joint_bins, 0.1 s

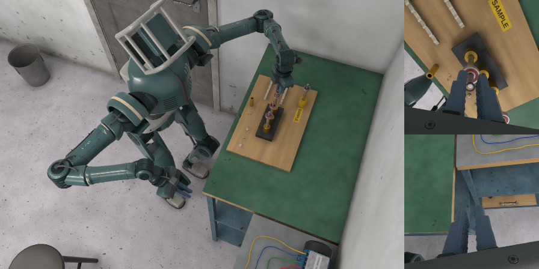R joints 81 97 -73 138 -98 55 22, 398 -304 226, 62 26 -74, 39 -92 0, 11. L joints 82 64 -67 109 92 -106 -76, 422 310 208, 0 0 -100, 86 -51 0, 14. Torso joints 421. Base. Camera 819 -636 1601, -34 36 -87, 80 60 -6

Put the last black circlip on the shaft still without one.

128 128 128 128 128 128 128 25 127 128 128 128 127 129 128 26 128 128 128 128
